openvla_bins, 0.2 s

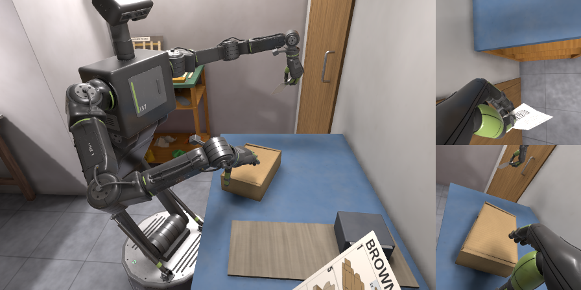R 66 87 884, 7 70 71, 62 -59 52, 96, tips 15 -12 123, 21 106 124, 4 106 125, -12 107 121, -28 104 102. L 356 -327 1377, -14 38 91, -51 -82 26, 0, tips 15 -42 123, 22 -52 125, 4 -55 124, -12 -50 122, -28 -52 109. Base. Camera 694, -6 -84 -54

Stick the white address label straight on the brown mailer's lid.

128 128 128 128 128 128 255 128 128 128 128 128 128 128 128 128 128 128 128 128 128 128 128 128 127 128 128 128 0 128 128 128 128 128 128 128 128 128 128 128 128 128 128 128 128 128 128
